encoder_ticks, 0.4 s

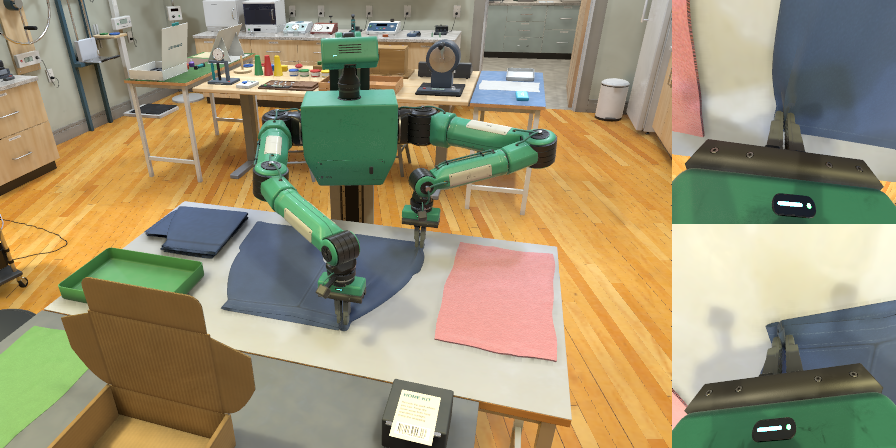R joints 87 -1 -97 36 -86 84 -127, 777 -14 16, -1 0 -100, -27 -96 0, 7. L joints 91 56 -104 134 81 -80 63, 404 219 15, 0 0 -100, -27 -96 0, 4. Torso joints 530. Base. Camera 1832 33 854, -88 -5 -47, -3 100 -3
3037,2033,947,2455,1068,3000,602,7,3085,2687,866,3574,2971,1137,2768,4,530,0,0,2048

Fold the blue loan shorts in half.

3043,2041,945,2471,1065,3004,604,7,3100,2680,881,3583,2996,1122,2779,0,530,0,0,2048
